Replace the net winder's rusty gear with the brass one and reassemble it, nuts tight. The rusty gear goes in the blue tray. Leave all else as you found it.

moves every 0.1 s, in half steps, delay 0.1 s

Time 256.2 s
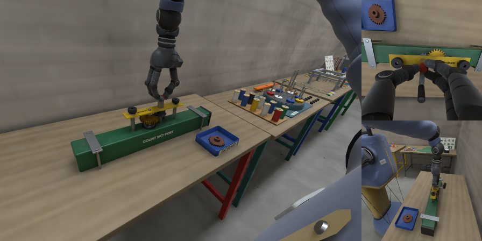C530 R491568407498600499421498439009t500484674i515515676m485516676e598451412

hold
R501528498
hold
hold
R501516498
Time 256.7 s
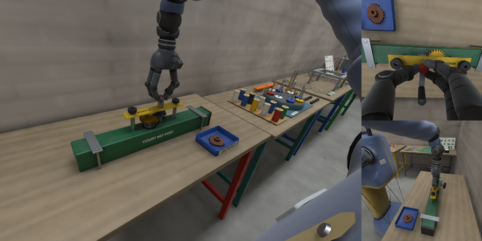C530 R491569407498600498421497439008t500485673i515515675m485516676e598452413

R501508498
R501500498e497494497
R499492497
R500492496
hold
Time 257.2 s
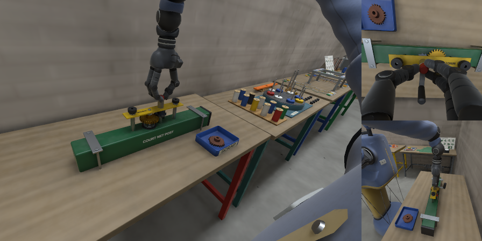C530 R491568407499600498421498439009t500485674i515515676m485517677e598450412

hold
hold
hold
hold
hold
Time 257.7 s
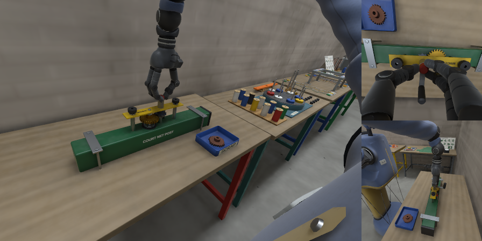C530 R491568407499600498421498439009t500485674i515515676m485517677e598450412

hold
hold
R499498497t500514494i500489496m500487496
R499500497t500501500i500499500m500499500
Rt500499500i500501500m500501500
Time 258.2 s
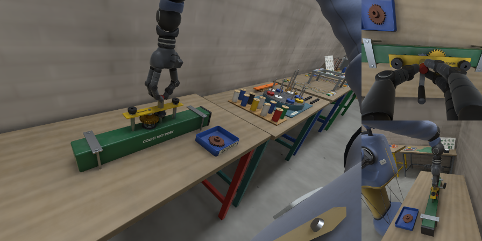C530 R491568407499600499421498439010t500484674i515515676m485517677e598450412

R501502498t500498500i500502500m500503500
R501502498t500498499i500502499
Ri500502500
hold
R499496497t500496501i500506501m500504500
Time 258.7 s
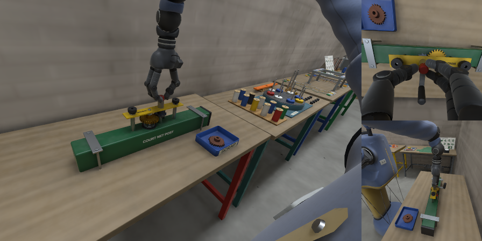C530 R491568407499600499421498439016t500481674i515518676m485521678e598450412

R499482497t500486502i500517501m500515500
R500464496t500480502i500525501m500521500
R500442496t500483501i500517501m500516500
R502428494t500490500m500508500e512468477
R510416480501500498500t500495500i500501500e517460470
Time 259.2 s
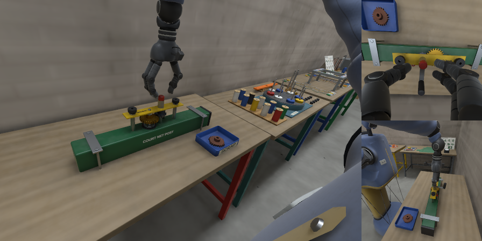C530 R491560407499600499421498439056t500461676i515540678m485540678e599448410

R522414464e525458467
R537430442503500497500
R551452426e543474475
R551472424e543464464
R546482432e540464462
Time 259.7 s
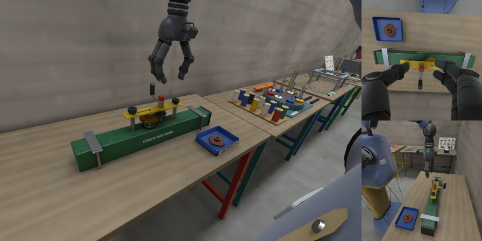C530 R500543395500600501421500439060t500458676i515540678m485540678e607438402

R536488446e532482476
R525492461
R513494479
hold
hold
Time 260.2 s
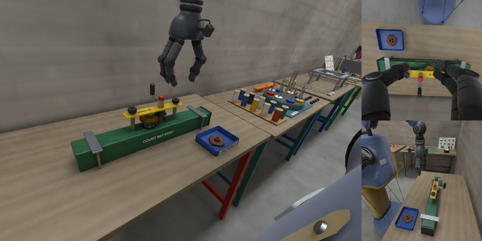C530 R507541385500600501421500439060t500458676i515540678m485540678e615432396

hold
R500498496
hold
hold
hold
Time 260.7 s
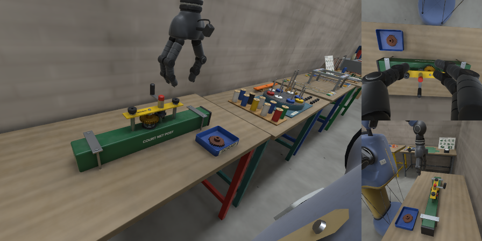C530 R507541385500600500421500439060t500458676i515540678m485540678e615432396

hold
hold
hold
hold
hold
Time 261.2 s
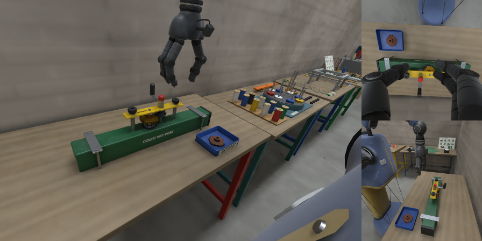C530 R507541385500600500421500439060t500458676i515540678m485540678e615432396

done
